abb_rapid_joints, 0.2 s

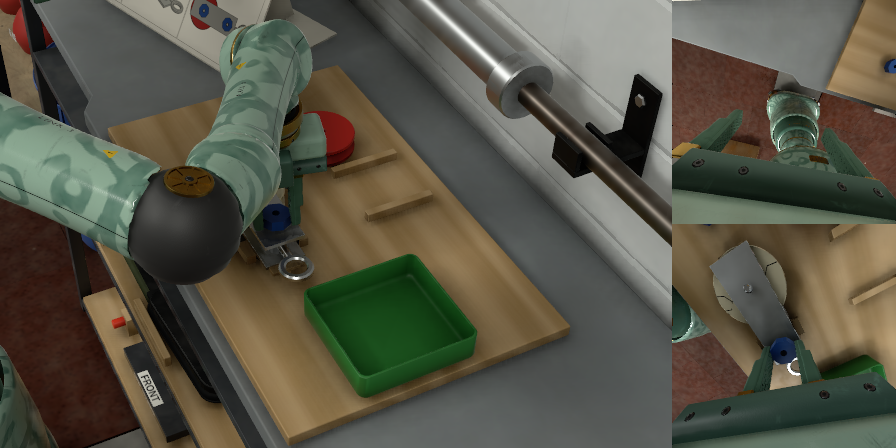R joints 89 63 -90 118 -131 99 134, 440 -284 73, 4 1 -100, 95 -32 3, 31. L joints 119 43 -95 140 138 -103 127, 315 146 202, 0 0 -100, 0 -100 0, 110. Torso joints 289. Camera 14 -1127 909, 38 64 -67, 86 -50 2
T_ROB_R: MoveAbsJ [88.6,62.6,-89.8,117.5,-130.5,98.9,133.7], vmax, fine, tool0;
T_ROB_R: g_MoveTo 30.8;
T_ROB_L: MoveAbsJ [118.8,43.4,-94.7,139.8,137.8,-102.5,127.2], vmax, fine, tool0;
T_ROB_L: g_MoveTo 110.0;
Set_torso [289.2];

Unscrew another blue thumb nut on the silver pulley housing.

T_ROB_R: MoveAbsJ [92.8,62.1,-95.1,117.2,-128.5,96.5,104.7], vmax, fine, tool0;
T_ROB_R: g_MoveTo 0.3;
T_ROB_L: MoveAbsJ [118.6,43.3,-94.7,139.8,137.6,-102.5,127.1], vmax, fine, tool0;
